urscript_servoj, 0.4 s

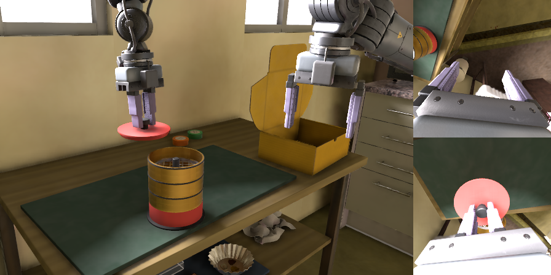R joints 67 75 -97 104 -58 -7 43, 384 -413 209, 4 11 -99, -95 30 0, 25. L joints 11 -6 -40 102 6 -115 35, 391 -29 265, 0 0 -100, 0 100 0, 94. Torso joints 629. Camera 1025 59 444, -85 -41 -33, -45 89 3
servoj([1.1764, 1.3028, -1.6860, 1.8119, -1.0202, -0.1290, 0.7547]) # right
rq_move(188) # right
servoj([0.1976, -0.1106, -0.6961, 1.7881, 0.1007, -2.0091, 0.6117]) # left
rq_move(0) # left
set_torso([0.629])

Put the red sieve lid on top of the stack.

servoj([1.1784, 1.1269, -1.6497, 1.8471, -1.0874, -0.2062, 0.9535]) # right
rq_move(255) # right
